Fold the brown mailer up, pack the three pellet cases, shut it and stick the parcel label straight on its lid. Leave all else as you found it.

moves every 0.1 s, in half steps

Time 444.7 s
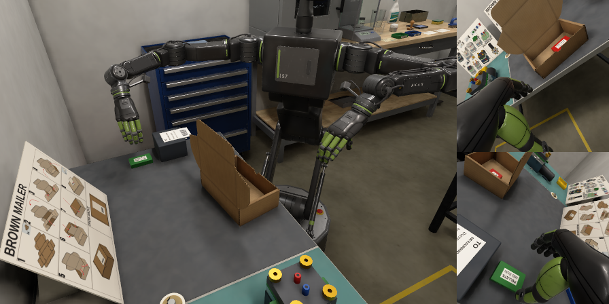C535 R408645487500600500545500411076t515501625i521592626m504592625r487593621l473594608e437594568 L578638444500600500588500547096t515512623i521394624m504394625r488393622l472395602e672590477

R494570501t500504500i500498500m500498500r500496500l500497501
R492584502t500503500i500496500m500496500l500497501e502526479
R492576502m500495500r500496500l500497501
R495562503t500503500i500496500m500496500
R500552502i500496500m500495500r500495500l500495500
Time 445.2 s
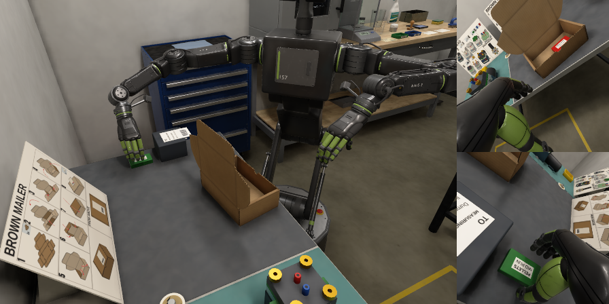C535 R406666487500600500545500411068t515505625i521588626m504587625r487587621l472589609e438601564 L578638444500600500588500547096t515512623i521394624m504394625r488393622l472395602e672591477

R502544502t500503500i500496500m500495500
R502536500t500503500i500496500l500497500
R502520500t500503500i500497500
Rt500503500r500499500
Rt500501500m500499500
Rt500506500i500497500m500497500r500494500l500495500
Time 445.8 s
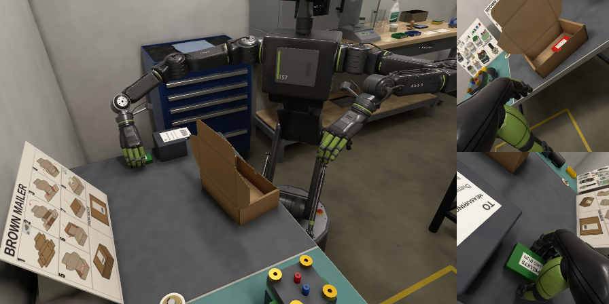C535 R406673487500600500545500411059t515509625i521583626m504583625r487583621l473585609e439605562 L578638444500600500588500547096t515512623i521394624m504394625r488393622l472395602e672591477

Rt500503500i500496500m500495500r500495500l500496500
Rt500511500i500488500m500488500r500488500l500489500
Rt500511500i500489500m500489500r500490500l500491500
Rt500511500i500494500m500495500r500495500l500496500
Rt500508499i500498499m500500499r501500500l500498500
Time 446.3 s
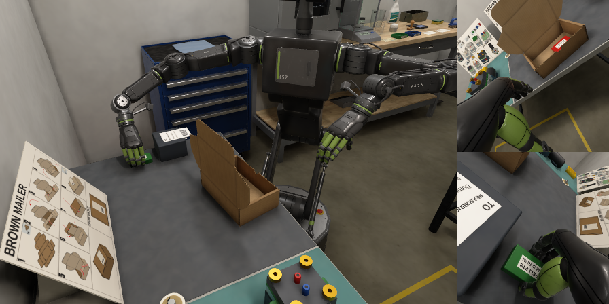C535 R406673487500600500545500411046t516513625i521575626m504574626r487573622l473574609e439605562 L578638444500600500588500547096t515512623i521394624m504394625r488393622l472395602e672591477

Rt500517496i500494498m500499498r501499500
R502498502t501523494i499490497m500496498r500497499
Rt500522496i499489498r500497499
Rt500522496i499486498m500492499l500498500
Ri500486498
hold
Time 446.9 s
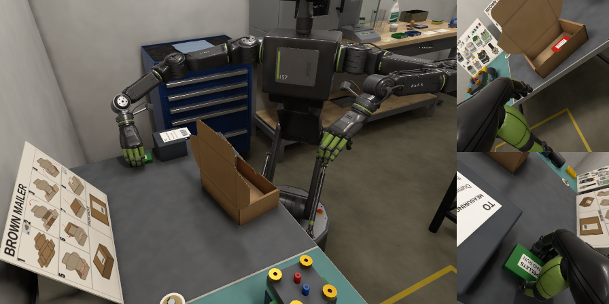C535 R406673487500600500545500411045t516516624i521576626m504575625r487575621l472571609e439605562 L578638444500600500588500547096t515512623i521394624m504394625r488393622l472395602e672591477

hold
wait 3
R502454502
R502412502
R506394501e494454522
R515404501e495458517
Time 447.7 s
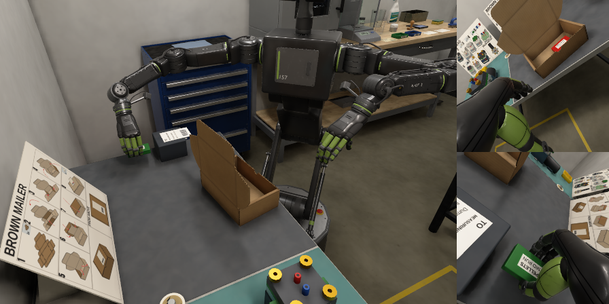C535 R407659487500600500545500410045t516516624i521576626m504575626r487575621l472571609e437599566 L578638444500600500588500547096t515512623i521394624m504394625r488393622l472395602e672591477

R522426499500508500500e496468527
R533450499500518500500t499523495
R543468499500528500500
R549478498500534498500
R553486497500536498500
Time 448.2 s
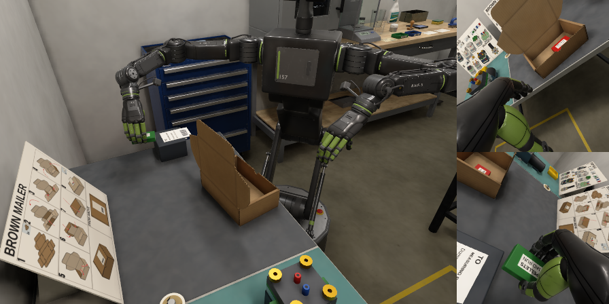C535 R416647486500600501527501404045t515516624i521575626m504575626r487575621l472571609e437593577 L578638444500600500588500547096t515512623i521394624m504394625r488393622l472395602e672591477

R556492496498536500500
R561494497498536500500
R561494497500538498500
R561494497500538498500
R559494498500536498500
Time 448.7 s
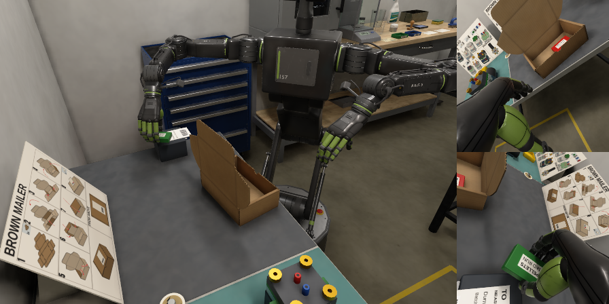C535 R431646485500600500493500400045t515516624i521575626m504575626r487575621l472571609e437592585 L578638444500600500588500547096t515512623i521394624m504394625r488393622l472395602e672591477

R559494498500536498500
R559496498500538500500
R561496497500538500500e499486478
R561496497500536500500e498488470
R563496499502536502500e499492455
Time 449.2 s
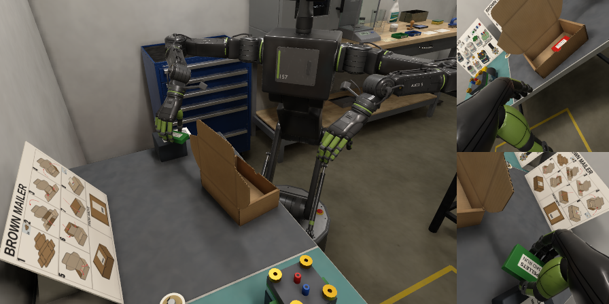C535 R447645485499600500460500408045t515516624i521575626m504575626r487575621l472571609e437590581 L578638444500600500588500547096t515512623i521394624m504394625r488393622l472395602e672590477

R568500502504536501500e502492440
R572498501503536504500e504490430
R572498501503536505500e509486416
R571498499505536505500
R569500498507536505500
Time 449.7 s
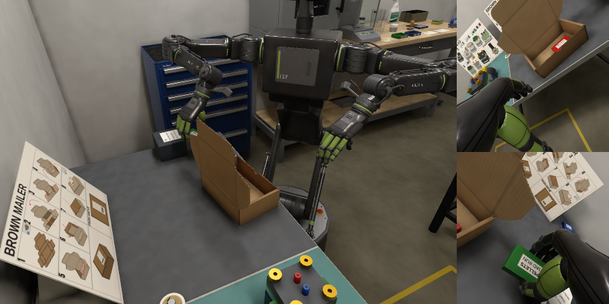C535 R465645485496600504432500427045t515516624i521575626m504575626r487575621l472571609e438587563 L578638444500600500588500547096t515512623i521394624m504394625r488393622l472395602e672591477

R568502494507534505500
R564502485505532503500
R568502463502520502500
R572502444e553498401
R567502429e555496411
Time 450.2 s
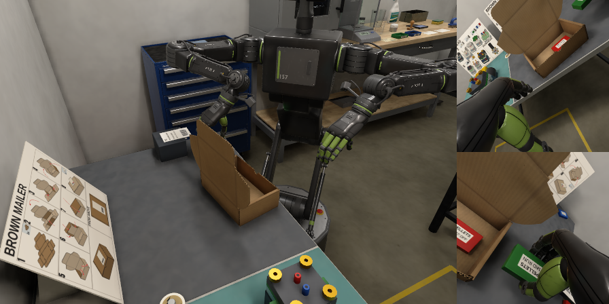C535 R483646477494599509417500444045t515516624i521575626m504575626r487575621l472571609e448586535 L578638444500600500588500547096t515512623i521394624m504394625r488393622l472395602e672591477

R557500421498500498500e559498420
R550500416495500497500
R546498415495498495500
R544498415495498495500
R543498413493500495500
